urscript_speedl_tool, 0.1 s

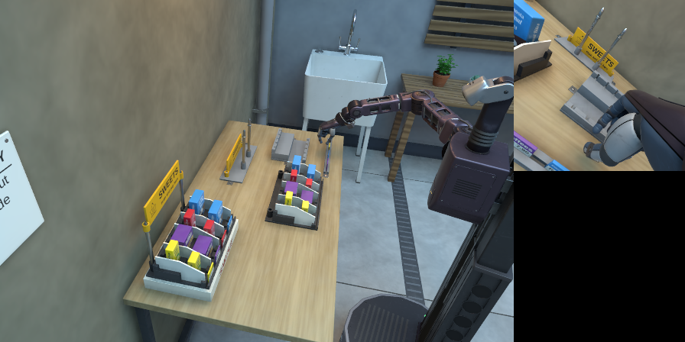R 336 866 1450, -9 99 -4, -97 -8 21, 7, tips 13 23 104, 13 49 104, 5 36 62, -8 34 55, -18 33 49. Base. Camera 965, 2 58 81, 100 -4 0

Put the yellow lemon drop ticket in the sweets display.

speedl(in_tool([-0.200, -0.093, 0.070, -0.05, -0.11, -0.05]), a=5)
rq_move(244)
set_thumb([-0.009, -0.037, 0.018])
set_index([-0.005, 0.077, 0.025])
set_middle([0.000, 0.002, 0.017])
set_ring([0.000, 0.000, 0.000])
set_little([-0.001, 0.005, 0.016])
set_base([0.000, 0.000, 0.00])
